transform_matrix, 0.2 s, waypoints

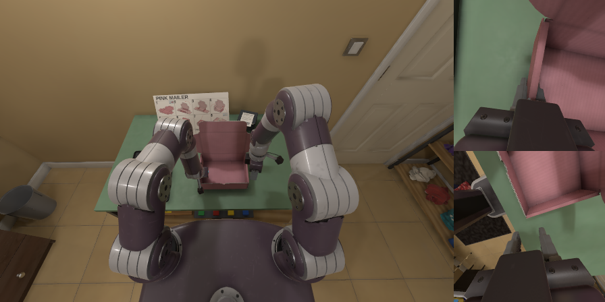R 387 -121 911, -11 -1 -99, 98 -16 -11, 40. L 454 139 778, 42 1 -91, 2 -100 0, 13. Base. Head 0 54. Camera 18 2 1604, 58 0 -82, 0 -100 0
right matrix: 0.162 0.981 -0.108 0.387 0.987 -0.163 -0.005 -0.121 -0.023 -0.106 -0.994 0.911; gripper: 0.040
left matrix: 0.909 0.018 0.416 0.454 0.016 -1.000 0.010 0.139 0.416 -0.002 -0.909 0.778; gripper: 0.013
base: 0.000 0.000 0.000
head: 0.000 0.950

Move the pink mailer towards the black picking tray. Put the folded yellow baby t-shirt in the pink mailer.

right matrix: 0.162 0.981 -0.106 0.386 0.987 -0.163 -0.005 -0.121 -0.022 -0.104 -0.994 0.911
left matrix: 0.907 0.018 0.420 0.456 0.019 -1.000 0.003 0.147 0.420 0.005 -0.907 0.770; gripper: 0.000
